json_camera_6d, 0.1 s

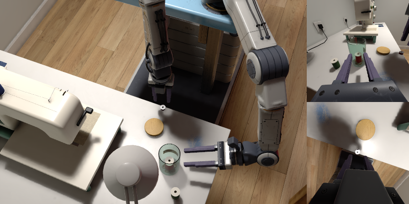R 31 -13 1251, 4 50 86, -99 -10 11, 36. L 111 179 1125, -95 10 28, 6 -86 50, 36. Camera 1150, -4 -50 -86
{"right": {"position": [0.031, -0.013, 1.251], "rotation": [-0.145, 0.858, -0.492, -0.988, -0.104, 0.111], "gripper": 0.036}, "left": {"position": [0.111, 0.179, 1.125], "rotation": [-0.296, -0.497, -0.816, 0.059, -0.862, 0.504], "gripper": 0.036}}

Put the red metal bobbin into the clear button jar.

{"right": {"position": [0.034, -0.009, 1.255], "rotation": [-0.143, 0.858, -0.493, -0.989, -0.100, 0.112], "gripper": 0.036}, "left": {"position": [0.112, 0.186, 1.136], "rotation": [-0.298, -0.497, -0.815, 0.056, -0.862, 0.505], "gripper": 0.036}}
